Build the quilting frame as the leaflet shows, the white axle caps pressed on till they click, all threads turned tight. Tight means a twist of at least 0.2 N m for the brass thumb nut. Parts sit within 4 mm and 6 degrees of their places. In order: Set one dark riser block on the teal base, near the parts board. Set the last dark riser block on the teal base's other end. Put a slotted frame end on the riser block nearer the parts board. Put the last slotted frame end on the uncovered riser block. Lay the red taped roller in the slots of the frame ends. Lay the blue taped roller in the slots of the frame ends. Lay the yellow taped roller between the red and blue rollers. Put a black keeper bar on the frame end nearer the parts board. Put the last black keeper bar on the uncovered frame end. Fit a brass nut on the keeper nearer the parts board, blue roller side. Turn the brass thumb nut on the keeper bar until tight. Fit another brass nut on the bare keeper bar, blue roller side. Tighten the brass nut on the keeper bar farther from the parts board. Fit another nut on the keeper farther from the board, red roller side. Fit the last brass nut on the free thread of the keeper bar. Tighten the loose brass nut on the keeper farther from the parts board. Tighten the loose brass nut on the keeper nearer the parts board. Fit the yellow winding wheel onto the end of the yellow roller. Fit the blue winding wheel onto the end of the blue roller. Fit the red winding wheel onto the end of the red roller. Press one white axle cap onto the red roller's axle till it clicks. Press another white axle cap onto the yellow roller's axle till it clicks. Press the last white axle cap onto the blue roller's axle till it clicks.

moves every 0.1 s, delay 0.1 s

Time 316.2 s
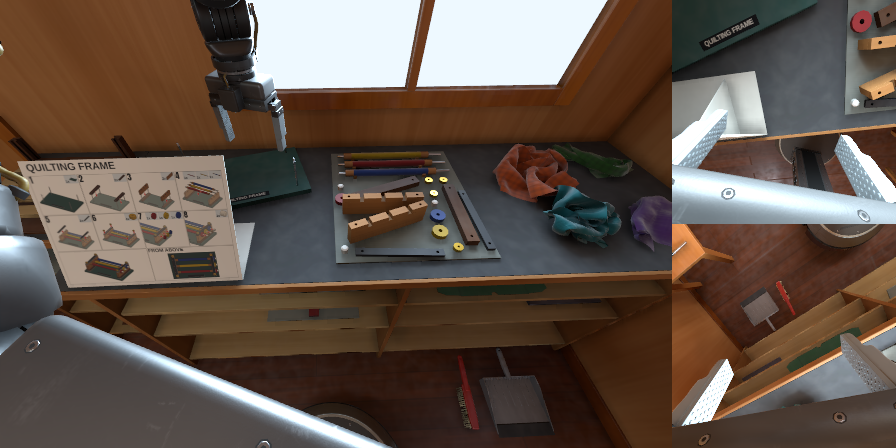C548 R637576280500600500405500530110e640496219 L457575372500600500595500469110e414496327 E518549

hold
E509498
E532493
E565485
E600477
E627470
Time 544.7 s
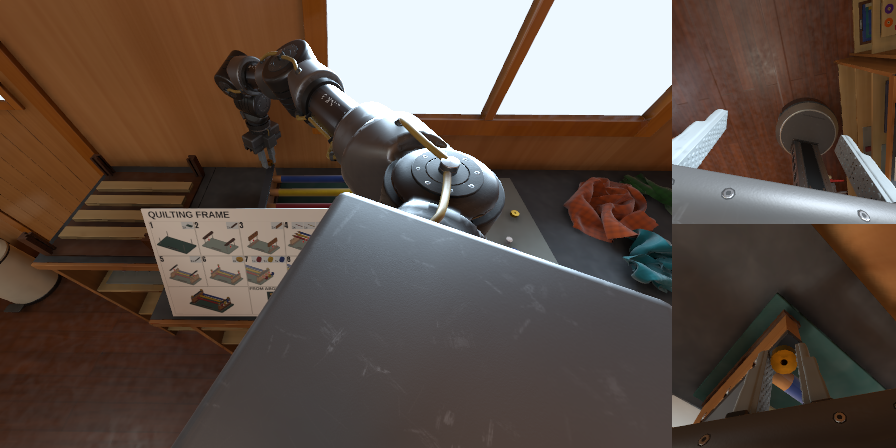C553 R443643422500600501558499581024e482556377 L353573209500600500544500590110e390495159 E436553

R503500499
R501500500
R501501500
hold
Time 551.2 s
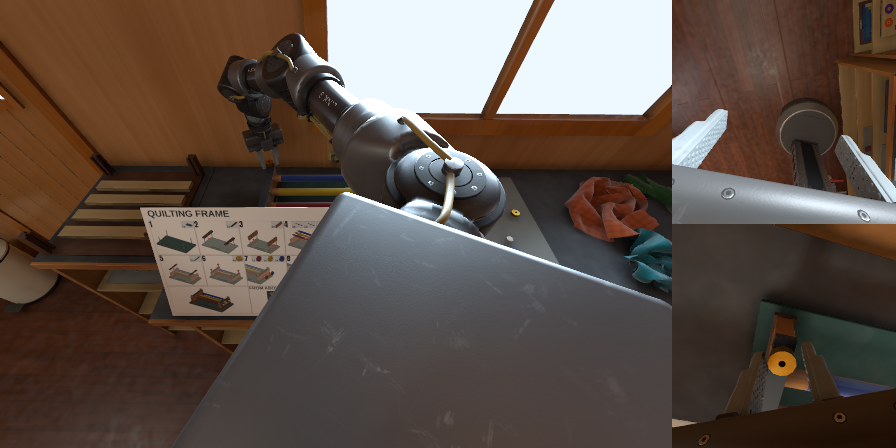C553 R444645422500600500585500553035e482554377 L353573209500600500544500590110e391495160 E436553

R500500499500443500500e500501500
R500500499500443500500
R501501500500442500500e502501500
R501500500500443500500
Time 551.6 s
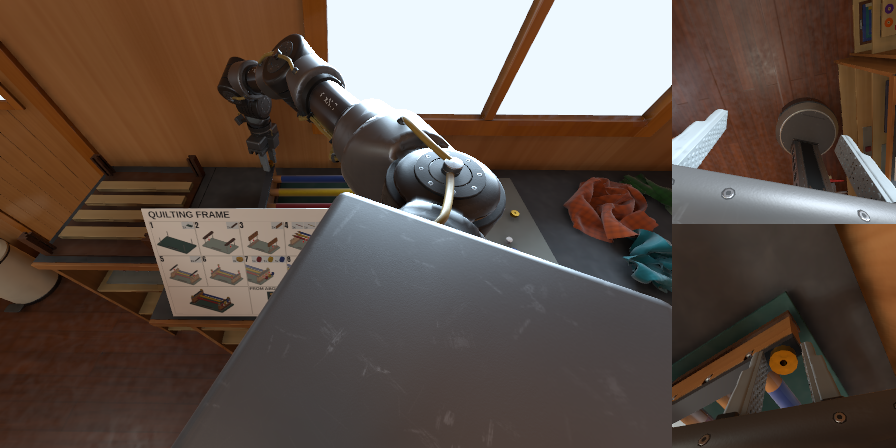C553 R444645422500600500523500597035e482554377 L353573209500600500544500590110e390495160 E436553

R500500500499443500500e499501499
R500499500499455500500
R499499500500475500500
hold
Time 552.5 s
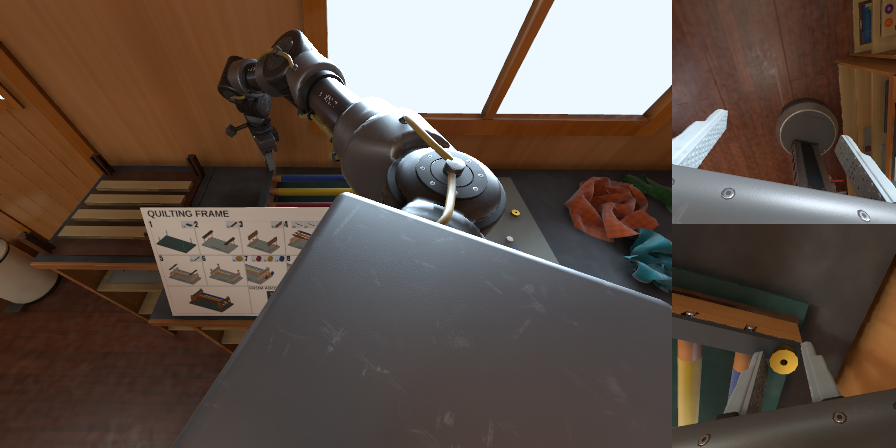C553 R444644422500600500454500589031e482553377 L353573209500600500544500590110e391495160 E436553

hold
R500500500500513500500
R500500500500534500500
R500500500500551501500
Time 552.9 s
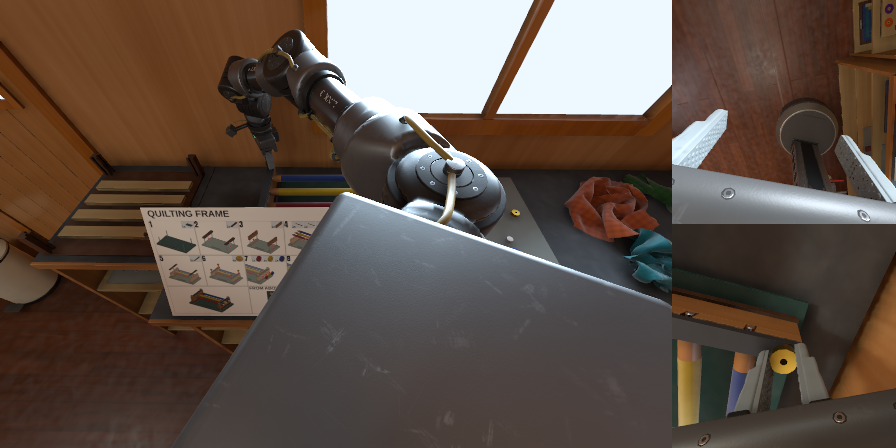C553 R444644422500600500458500591023e482553377 L353573209500600500544500590110e391495160 E436553

R500500500500558501500
R500500500500559500500
R500500500500559500500
R500500501500559500500e496503497
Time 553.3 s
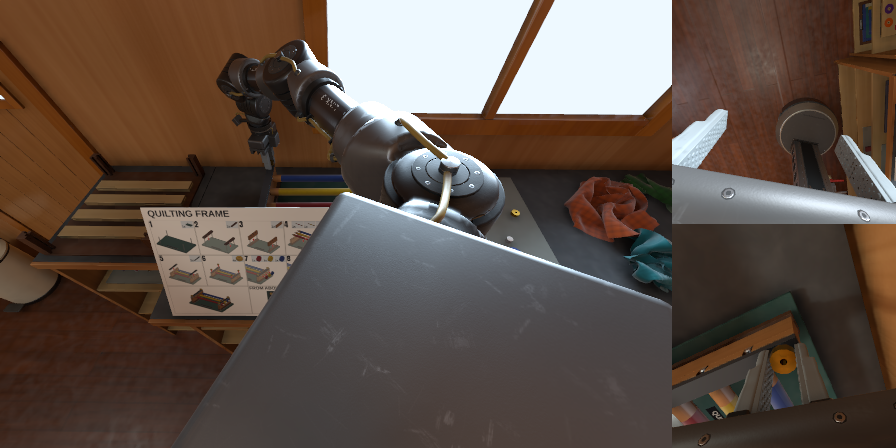C553 R444645422500600500541500591023e481558376 L353573209500600500544500590110e391495160 E436553

R500500501500559500500
R500500501501560500500e500499501
R500500501501560500500e501501501
R501500501500558500500e501499501
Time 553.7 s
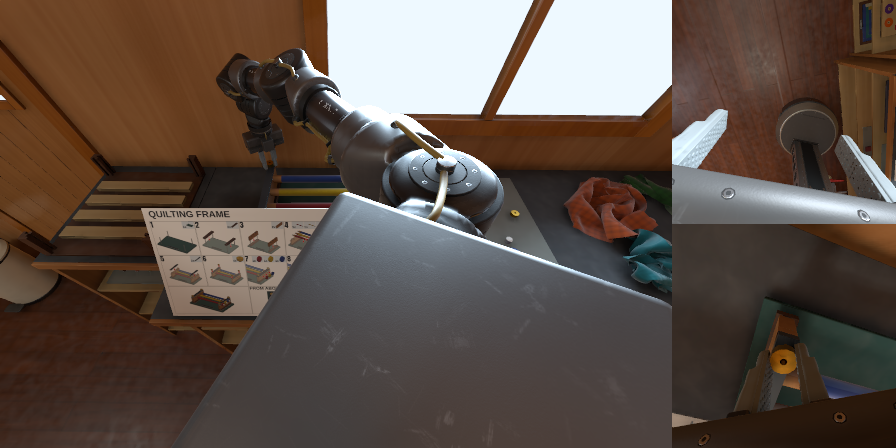C553 R444645422500600500594500533023e481559376 L353573209500600500544500590110e391496160 E436553

R501500502500560500500e500499500
R501500502501560500500e501499502
R501500502501560500500e500501501
R502500501500559500500e499501501
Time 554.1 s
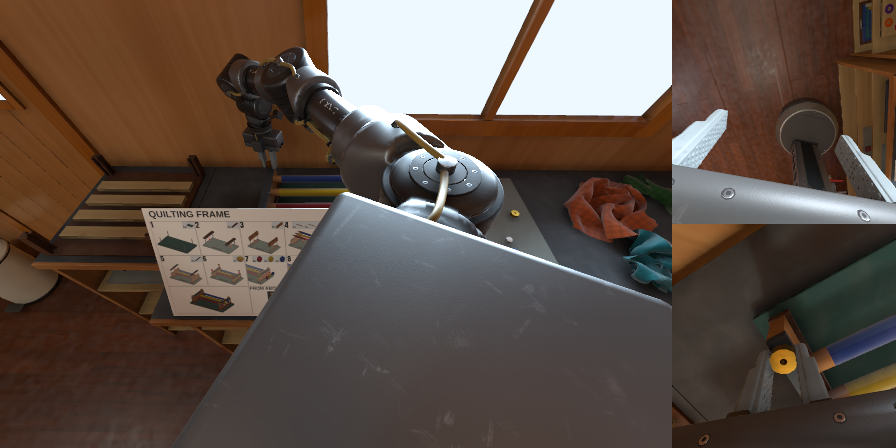C553 R444645422500600500593500463023e481559376 L353574209500600500544500590110e391496160 E436553

R502500501500559499500e500498499
R502499501500559499500
R502499501500559499500e500499499
R502499501500559500500
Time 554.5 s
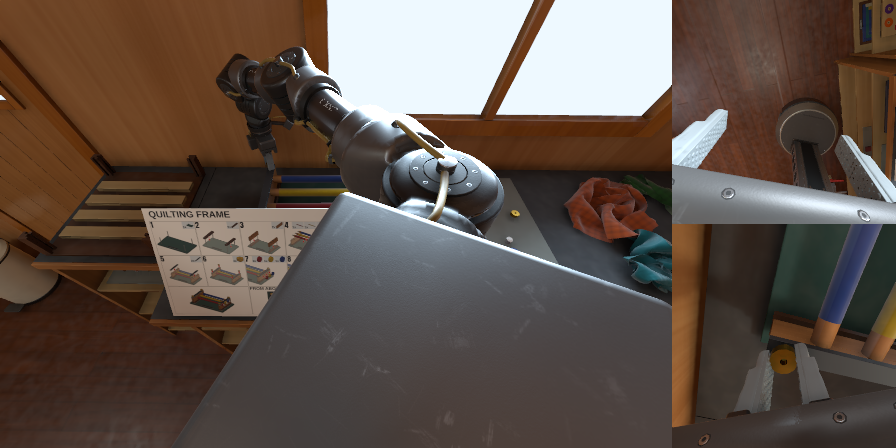C553 R444645422500600500538500407023e480559376 L353573209500600500544500590110e391495160 E436553

R503499500500559500500e502499502
R503499500500559499500e498498499
R503499500500559499500
R503499500500559500500e500501501
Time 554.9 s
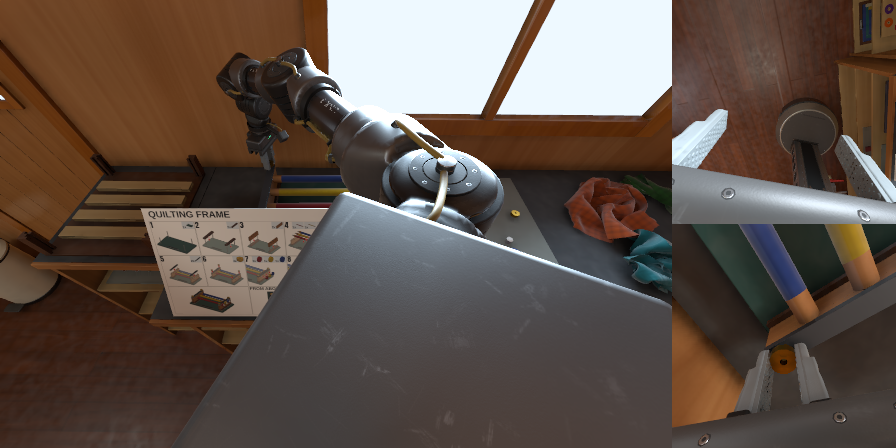C553 R444645422500600500458500409023e481559376 L353573209500600500544500590110e391495159 E436553

R502499499500559500500e502500501
R502499499500559500500e502499502
R502499499500560500500
R502499499500560500500e494507497
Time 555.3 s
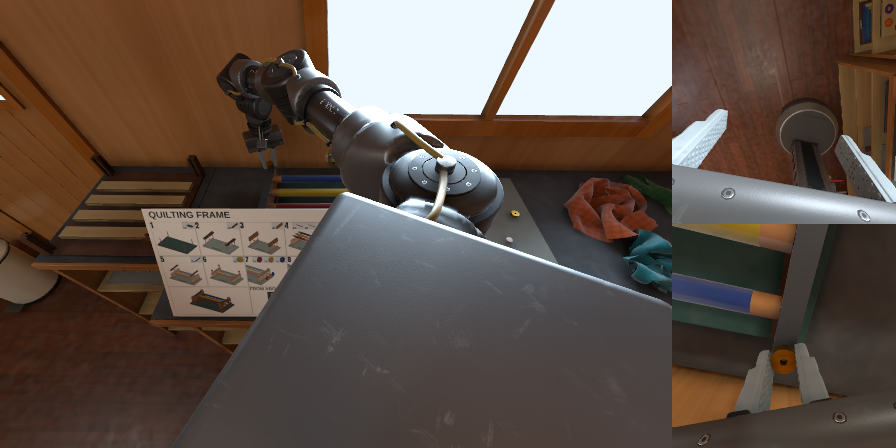C553 R444646422500600500406500467023e481559375 L353574209500600500544500590110e391496159 E436553

R502499499500559500500e491508495
R501499499500547500500e492505495
R501499499500526500500
hold
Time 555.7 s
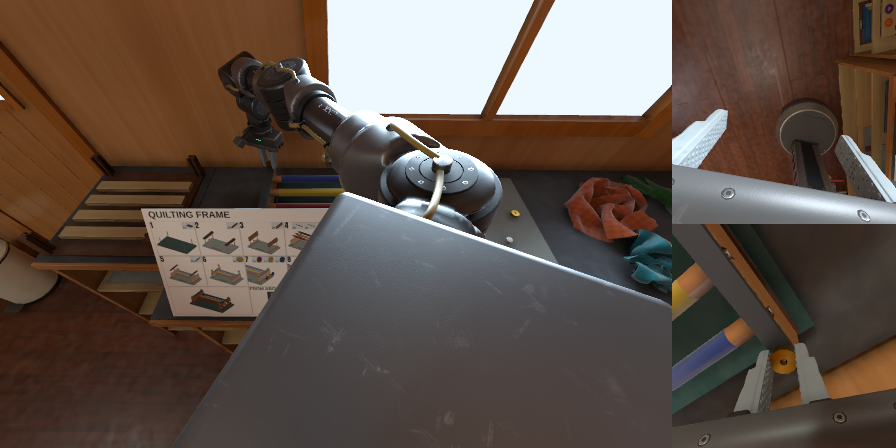C553 R444646422500600500409500542023e478562374 L353573209500600500544500590110e391495159 E436553

hold
hold
R501499499500499500512
hold
hold
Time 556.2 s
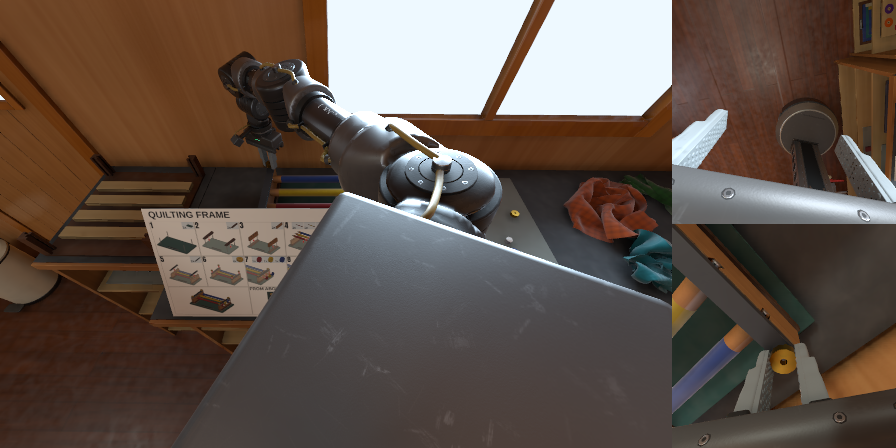C553 R444646422500600500413500549023e477562374 L353574209500600500544500590110e391496159 E436553

hold
hold
hold
R499500500500488500500
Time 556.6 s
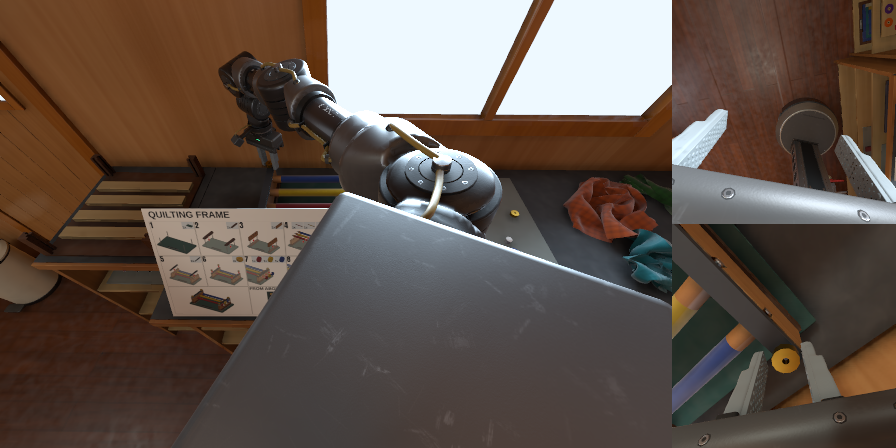C553 R444645422500600500413500549035e477562374 L353573209500600500544500590110e390496160 E436553

R499500500500467500500e504496504
R500499500500450500500
R501500500500444500500
R501499500500443500500e506491505
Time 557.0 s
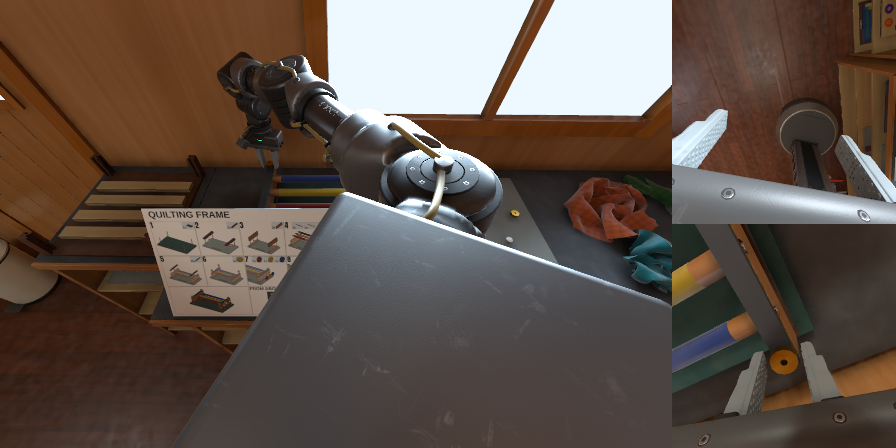C553 R444645422500600500400500504035e480560376 L353573209500600500544500590110e391496160 E436553

R500500500500443500500
R500500500500442500500
R500500500500443500500e505489504
R500500500500443500500
